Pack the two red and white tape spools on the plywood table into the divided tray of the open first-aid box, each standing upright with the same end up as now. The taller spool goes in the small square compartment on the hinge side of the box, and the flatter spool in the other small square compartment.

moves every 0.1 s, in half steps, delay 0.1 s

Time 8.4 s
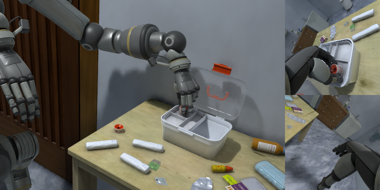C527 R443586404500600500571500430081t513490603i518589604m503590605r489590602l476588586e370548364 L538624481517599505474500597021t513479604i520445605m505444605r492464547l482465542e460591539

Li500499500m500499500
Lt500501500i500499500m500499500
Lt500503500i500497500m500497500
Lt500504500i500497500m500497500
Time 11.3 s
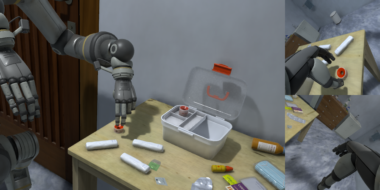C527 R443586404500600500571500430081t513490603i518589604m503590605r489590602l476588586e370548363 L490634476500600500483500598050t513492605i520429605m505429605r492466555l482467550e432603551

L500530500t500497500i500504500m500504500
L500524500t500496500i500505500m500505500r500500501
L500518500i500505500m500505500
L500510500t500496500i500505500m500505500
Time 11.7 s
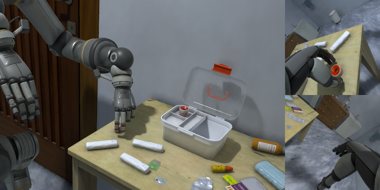C527 R443586404500600500571500430081t513490603i518589604m503590605r489590602l476588586e370548363 L490640476500600500483500598042t513488605i520433605m505433605r491466555l482467550e431604551

Lt500496500i500505500m500505500
Lt500496500i500505500m500505500
L500500500t500496500i500504500m500505500
Lt500496500i500504500m500505500
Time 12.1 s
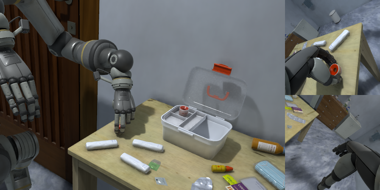C527 R443586404500600500571500430081t513490603i518589604m503590605r489590602l476588586e370548363 L490641476500600500483500598031t513483605i520440605m505439605r492466556l482467550e431604551

Lt500496500i500504500m500505500
Lt499500500i500504500m500501500
Li500505500
L500498500t500496499i500501500m500502499
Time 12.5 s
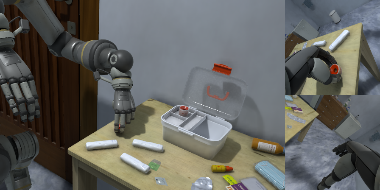C527 R443586404500600500571500430081t513490603i518589604m503590605r489590602l476588586e370548363 L490641476500600500483500598025t513481605i520444605m505443606r492466556l482467550e431604551

L500484500t501489498i500501499m500505498r500500499
L504464500t502487497i499502499m500506498r500500497l501500498
L514436498i499504499
L528414495e545482495
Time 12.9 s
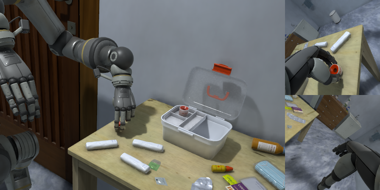C527 R443586404500600500571500430081t513490603i518589604m503590605r489590602l476588586e370548363 L490637476500600500483500598023t513480604i520444605m505443605r492466555l482467549e432603551

L552414494t500490498i500505499m500507498r500500498l501500498e563478485
L572424492r500500498e576472476
L591444489r500500498l500500498e582470467
L601462489t500489498r500500498l500500498e579468460
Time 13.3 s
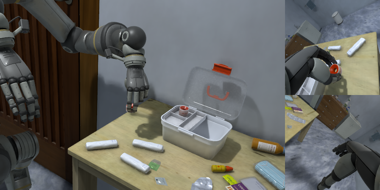C527 R443586404500600500571500430081t513490603i518589604m503590605r489590602l476588586e370548364 L500620474500600500483500598023t514479604i520445605m505443606r492466552l483467547e445598548

L605484488t500488497i499505499r500500498e571470452
L603500489t500486496i499506498m500507497r500500498l500499498e563474447
L582514490m500508497r500499498
L558518494
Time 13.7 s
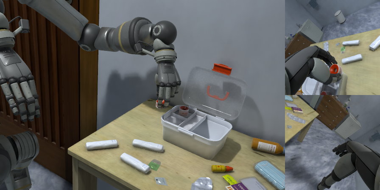C527 R443586404500600500571500430081t513490603i518589604m503590605r489590602l476588586e370548363 L522615472499600500483500598022t514479604i520445605m505443606r492467549l482467545e460592538

L529512497l500499499
hold
L500502500r499499499
L500502500
